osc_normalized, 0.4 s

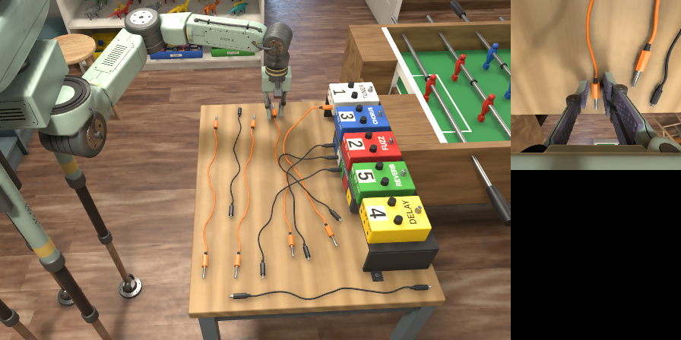R 720 258 28, 0 5 -100, -100 5 0, 23. Base. Camera 583 -745 843, 5 68 -73, 100 -8 0

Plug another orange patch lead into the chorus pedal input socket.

[0.005, 0.001, -0.043, 0.000, 0.000, 0.000, 0.62, 0.000, 0.000, 0.000]
